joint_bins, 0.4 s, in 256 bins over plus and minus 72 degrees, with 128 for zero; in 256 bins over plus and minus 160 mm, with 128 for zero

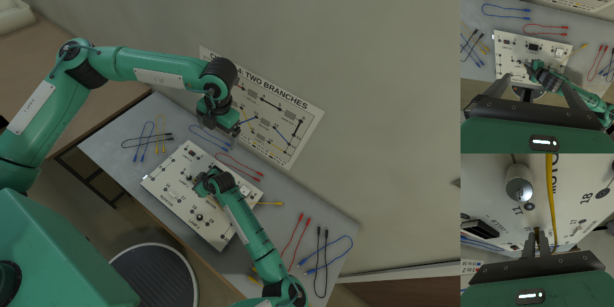R joints 56 31 -72 107 75 -61 -24, 516 28 55, 1 62 -78, -100 0 -1, 10. L joints 110 12 -88 82 -71 98 -108, 577 -26 363, 0 0 -100, 0 -100 0, 110. Torso joints 598. Base. Camera 262 -276 898, 45 28 -84, 61 -79 6

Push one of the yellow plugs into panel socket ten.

128 128 128 128 129 128 127 50 128 128 128 128 128 128 128 255 128 128 128 128
